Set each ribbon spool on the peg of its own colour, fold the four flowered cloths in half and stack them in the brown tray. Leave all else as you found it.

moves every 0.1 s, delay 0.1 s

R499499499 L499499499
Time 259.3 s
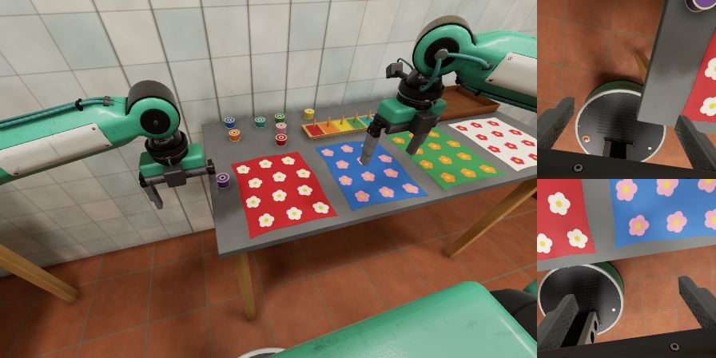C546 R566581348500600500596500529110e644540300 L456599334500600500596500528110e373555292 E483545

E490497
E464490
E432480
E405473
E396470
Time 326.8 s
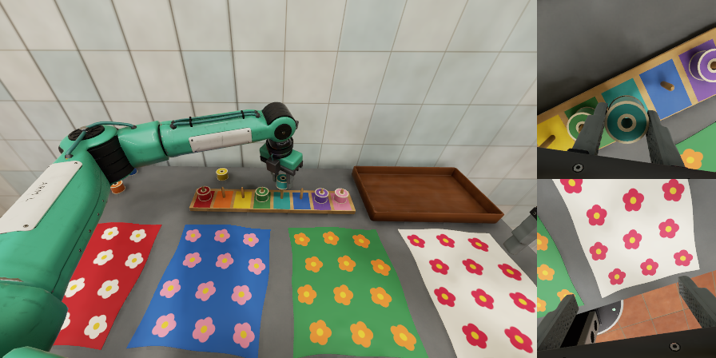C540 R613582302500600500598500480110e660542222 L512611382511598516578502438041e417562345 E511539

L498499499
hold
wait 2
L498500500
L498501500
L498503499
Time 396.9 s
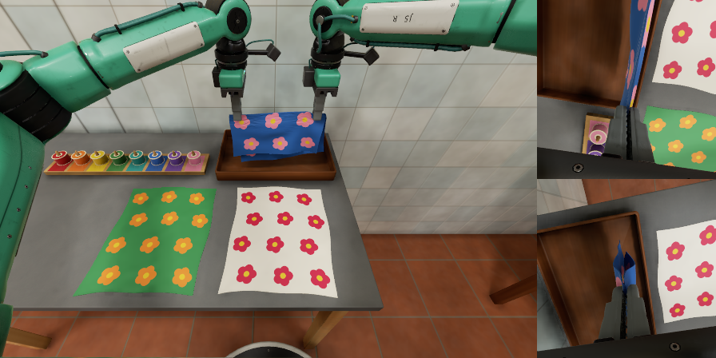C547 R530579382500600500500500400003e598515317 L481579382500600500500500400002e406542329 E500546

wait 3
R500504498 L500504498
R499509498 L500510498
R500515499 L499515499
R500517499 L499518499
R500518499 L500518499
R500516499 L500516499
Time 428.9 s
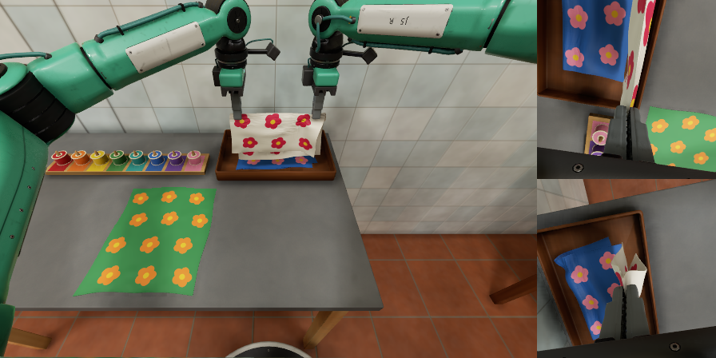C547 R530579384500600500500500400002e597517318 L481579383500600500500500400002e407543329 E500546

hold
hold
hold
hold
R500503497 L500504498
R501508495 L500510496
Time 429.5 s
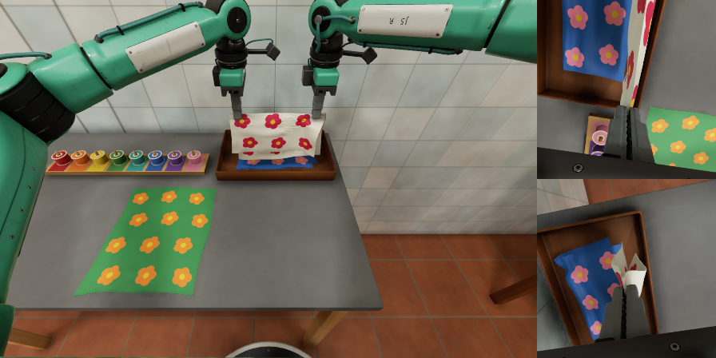C547 R530580383500600500500500400002e598517318 L481579383500600500500500400002e407543329 E500546

R501514495 L500514495
R500516496 L500516495
R500516497 L500516497
R500514499 L499514500
R500512503 L499512503
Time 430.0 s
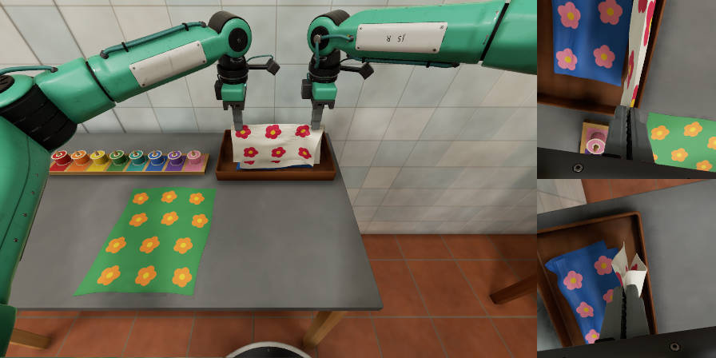C547 R530588382500600500500500400002e599521319 L481588382500600500500500400002e405548329 E500546

R500510506 L500510505
R500509508 L500510507
R500509509 L500510509
R500510510 L499510510500500500500
R501511510 L499510511
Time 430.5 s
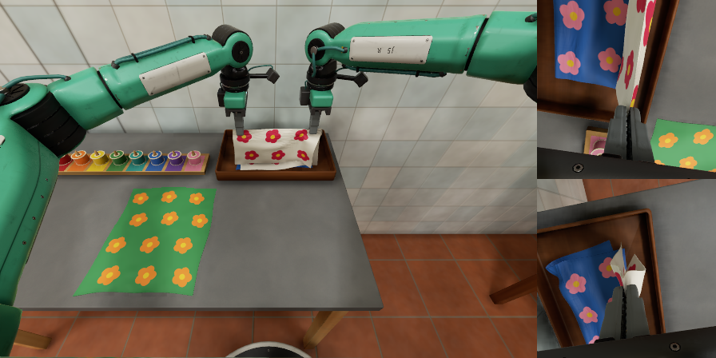C547 R530595388500600500500500400002e597525322 L481594388500600500500500400002e407551330 E500546

R501511512 L500511512e509504503
R500512512 L500513512e511504504
R500513513 L499513512
R500513514e487511508 L499514513
R500513514e486510508 L499513514
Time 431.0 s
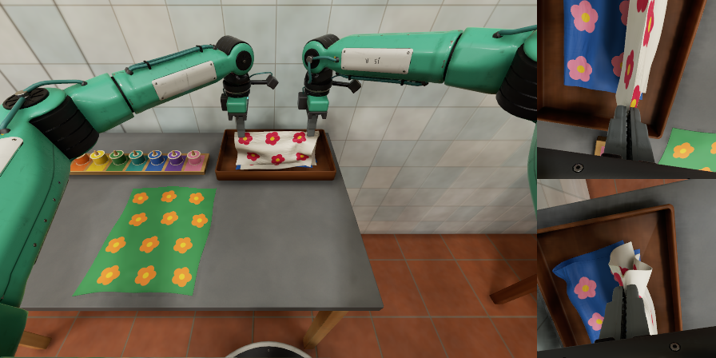C547 R530601394499600500500500400002e592530325 L481601394500600500500500400002e411554332 E500546

R500512512 L500512513
R501507507 L500506508
hold
hold
R500498499 L499499498
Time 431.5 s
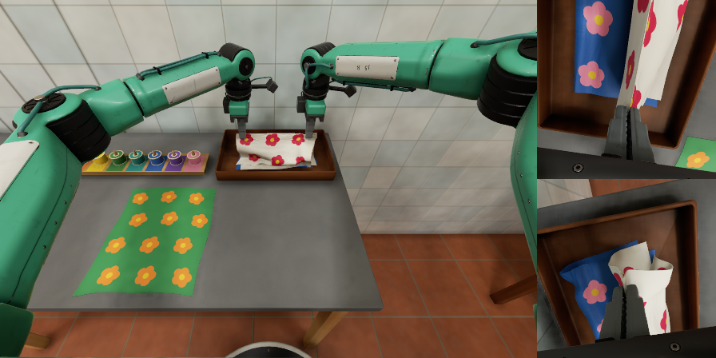C547 R530604398499600500500500400002e590532327 L481604398500600500500500400002e414555333 E500546

hold
hold
hold
hold
R500498503 L500498503
R500497508 L499498507
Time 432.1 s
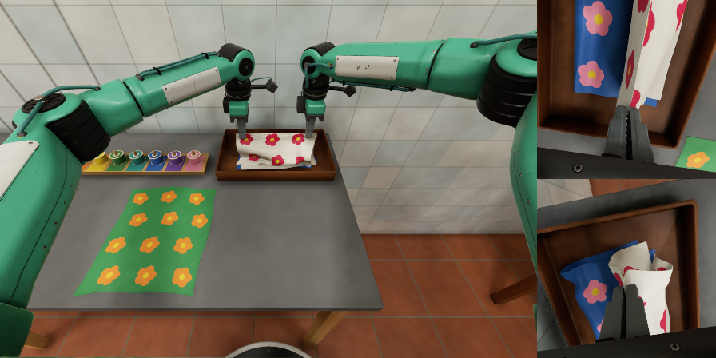C547 R530604398499600500500500400002e589532327 L481604398500600500500500400002e415555333 E500546

R500498511 L499498510
R501498512 L499499511
R501498511 L500499511
R500499510 L500499511
R501499510 L499499510
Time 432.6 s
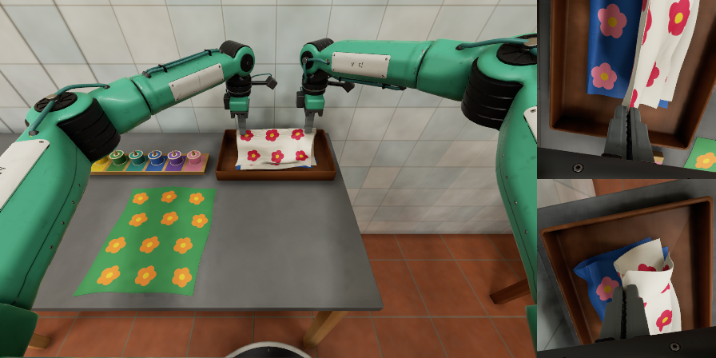C547 R530604405499600500500500400002e584535329 L481604404500600500500500400002e420555334 E500546

R501499509 L499499509
R500499505
hold
L499498499
hold
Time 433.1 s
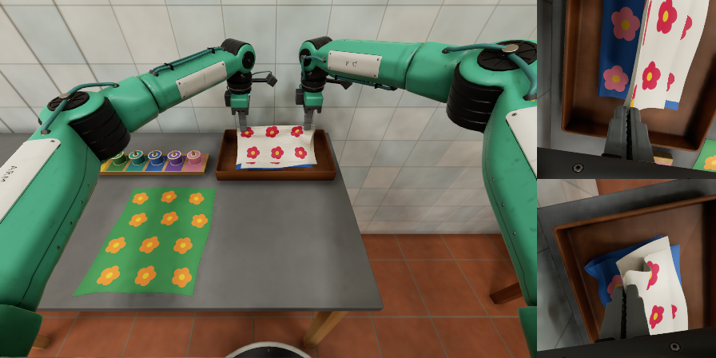C547 R530604408499600500500500400002e582536330 L481604408500600500500500400002e423555334 E500546

hold
R501499499
hold
L500500499
R501502501 L500502501
R501506504 L499506505
R501511507 L499510508
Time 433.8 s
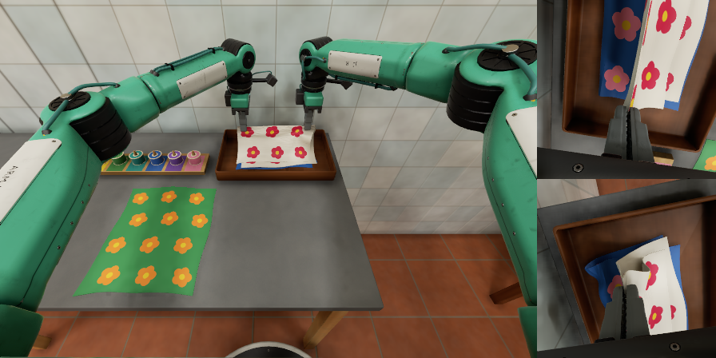C547 R530605409499600500500500400002e581538331 L481604409501600500500500400002e424556334 E500546

R501513509 L499513509
R500515509 L499515509500500501500
R500516509 L499516508
R501516508 L499517508
R501515507 L499516507
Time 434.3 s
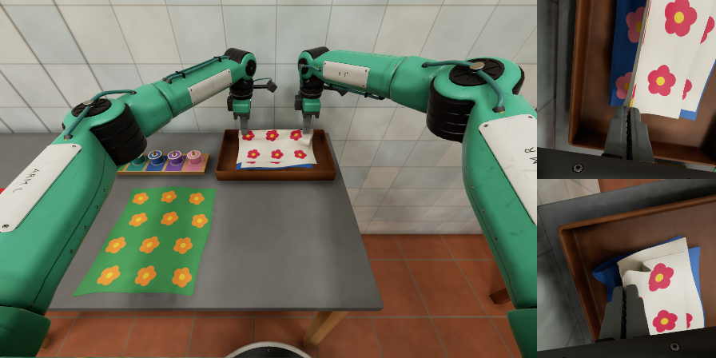C547 R530613414499600500500500400002e575545333 L481612414500600500500500400002e431561335 E500546

R501513506 L499514505
R500512504 L498512504
R500510503 L499510503
R501508502 L499508501
R501505500 L499504500
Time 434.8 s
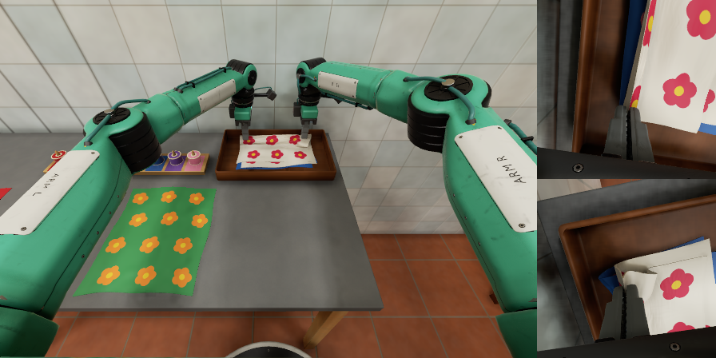C547 R530620417499600500500500400002e572550334 L481620417500600500500500400002e435564335 E500546

L499501499
hold
R500498498500500499500
hold
hold
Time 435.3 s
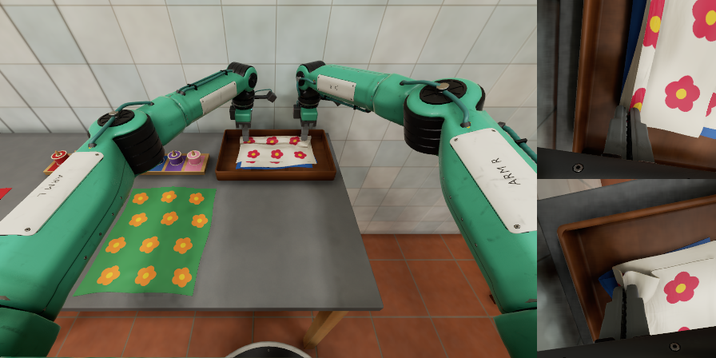C547 R530621417499600500499500400002e571551334 L481621418500600500500500400002e436564335 E500546

hold
hold
R501498499500500500528 L499499498500500500528
hold
hold
R499499498
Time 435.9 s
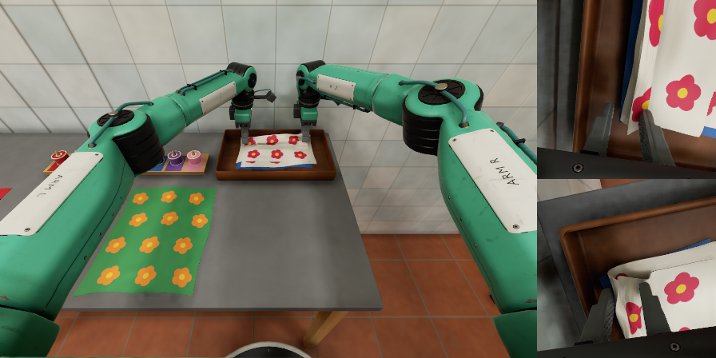C547 R530621417500600499499499400030e571551334 L481621418500600500500500400030e436564335 E500546

R499498498 L500498498
R499494499 L500493499
R500488500 L500488500
R500482501 L500482500
R500477500 L500477500e511487501
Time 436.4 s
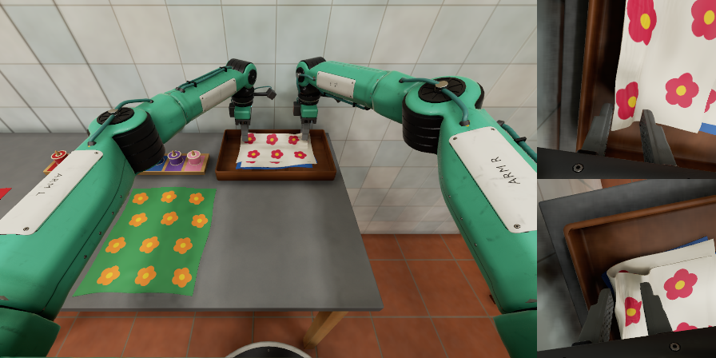C547 R530617418500600500500500400030e570549334 L481617418500600500500500400030e436562335 E500546

R500471497 L500471498e508484500
R500468495 L500468495e504485501
R500478495 L499478495e504490501
Le506497501
hold
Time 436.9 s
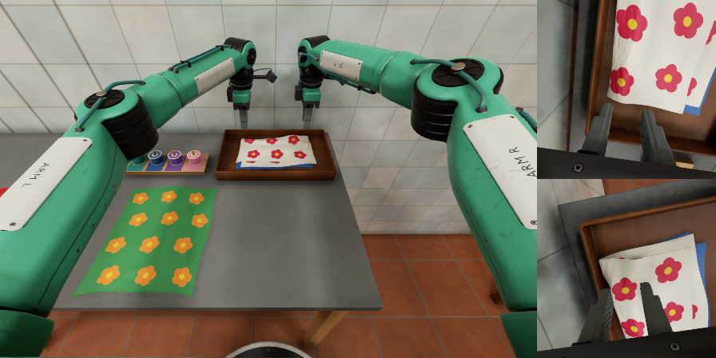C547 R530607417500600500500500400030e571544333 L481606418500600500500500400030e436556335 E500546

hold
hold
hold
R500497497 L500497497
hold
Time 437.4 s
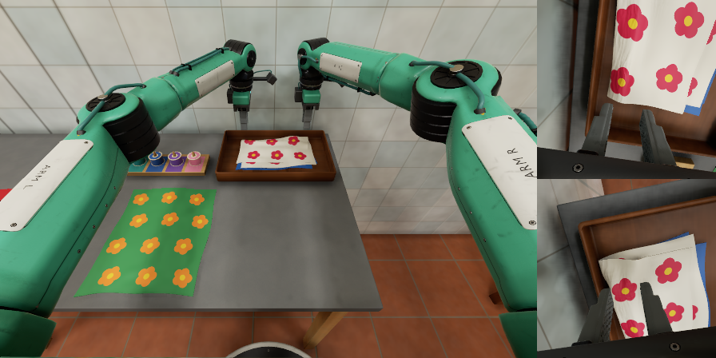C547 R530607417500600500500500400030e571543333 L481606417500600500500500400030e436557335 E500546

L499498497
R500499498
hold
L500499498
B500503500
B498511500
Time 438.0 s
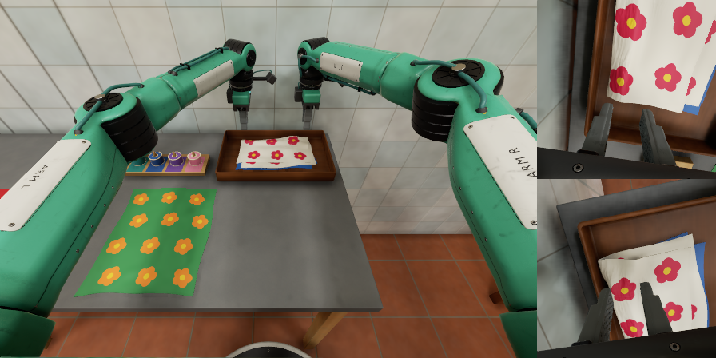C547 R530607417500600500500500400030e571543333 L481606417500600500500500400030e435557335 E500546

B497523500
B495536500
B494546500
B493554500
B492561500
